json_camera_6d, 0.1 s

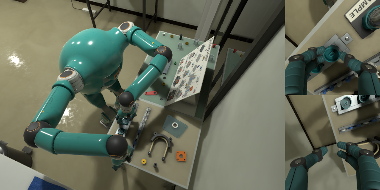R -82 286 762, 1 51 86, 59 -69 41, 21, tips 0 -20 145, 12 18 146, -12 18 146. L -95 146 994, -9 53 84, 92 -28 28, 30, tips 0 24 145, 12 -23 147, -12 -23 146. Base. Camera 965, 0 -51 -86
{"right": {"position": [-0.082, 0.286, 0.762], "rotation": [-0.805, -0.509, 0.305, 0.593, -0.695, 0.407], "gripper": 0.021, "thumb": [0.000, -0.020, 0.145], "index": [0.012, 0.018, 0.146], "middle": [-0.012, 0.018, 0.146]}, "left": {"position": [-0.095, 0.146, 0.994], "rotation": [-0.385, -0.797, 0.466, 0.919, -0.282, 0.276], "gripper": 0.030, "thumb": [0.000, 0.024, 0.145], "index": [0.012, -0.023, 0.147], "middle": [-0.012, -0.023, 0.146]}, "base": [0.000, 0.000, 0.000]}

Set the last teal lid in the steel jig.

{"right": {"position": [-0.082, 0.286, 0.762], "rotation": [-0.805, -0.508, 0.305, 0.593, -0.695, 0.407], "gripper": 0.022, "thumb": [0.000, -0.020, 0.146], "index": [0.012, 0.019, 0.146], "middle": [-0.012, 0.019, 0.146]}, "left": {"position": [-0.094, 0.147, 0.995], "rotation": [-0.385, -0.799, 0.463, 0.918, -0.278, 0.283], "gripper": 0.015, "thumb": [0.000, 0.010, 0.141], "index": [0.012, -0.012, 0.143], "middle": [-0.012, -0.014, 0.144]}, "base": [0.000, 0.000, 0.000]}
